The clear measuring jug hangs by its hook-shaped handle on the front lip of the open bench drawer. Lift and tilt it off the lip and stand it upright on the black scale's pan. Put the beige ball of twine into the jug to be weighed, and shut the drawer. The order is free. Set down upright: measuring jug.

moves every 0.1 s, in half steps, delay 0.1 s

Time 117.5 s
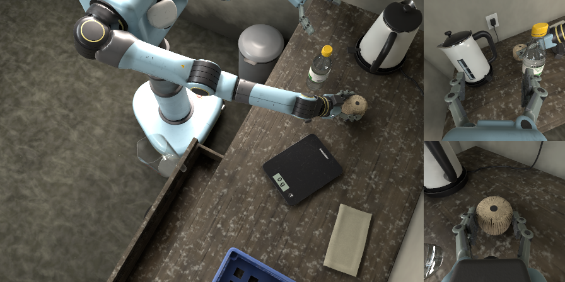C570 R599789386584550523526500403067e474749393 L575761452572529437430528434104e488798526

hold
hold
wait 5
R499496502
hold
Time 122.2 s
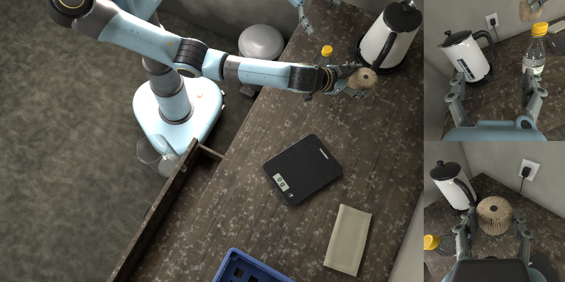C570 R590740384584550523527500404067e467725395 L575761451572529437430527434104e468768528

R499462502e500460500 Le487462499
R500466500e498460499 Le489462498
R498470499e498462499 Le489462498
R498472499e498468499 Le492468498
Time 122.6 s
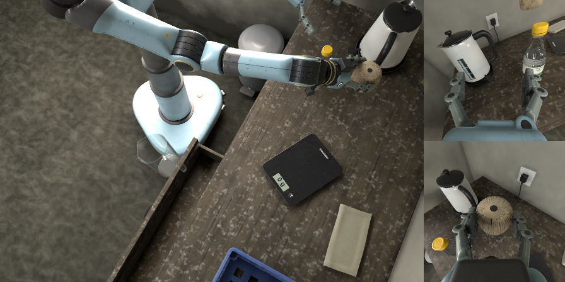C570 R590732384584550523527500404067e467716395 L575761452572529437430527434104e466760528

R499474502e500476500 L499498502e494476499
R499478502e500482500 Le496482500
R500482500e500484500 Le498484499
R498486499e500488500
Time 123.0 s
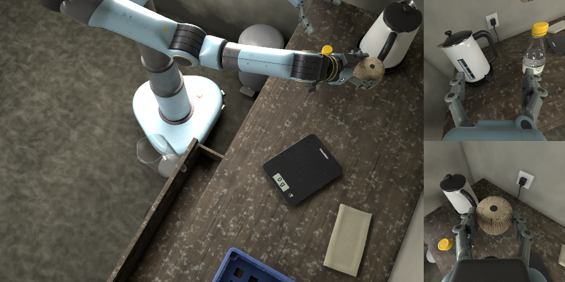C570 R590727384584550523527500404067e466710395 L575761452572529437430527434104e465754528

R498490499e500494500 L498496499
Re500498500
hold
hold
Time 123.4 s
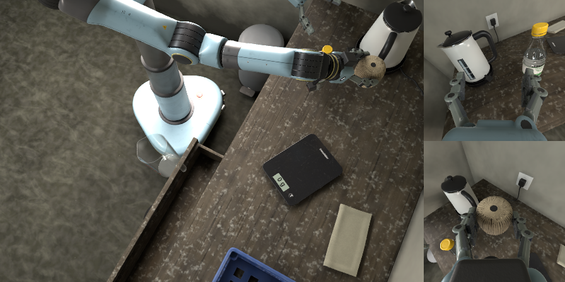C570 R590725384584550523527500404067e466709395 L575761451572529437430527434104e464752527

R488502497504502500500
R474508493508506502500
R453520488511510505500
R438528483515512507500
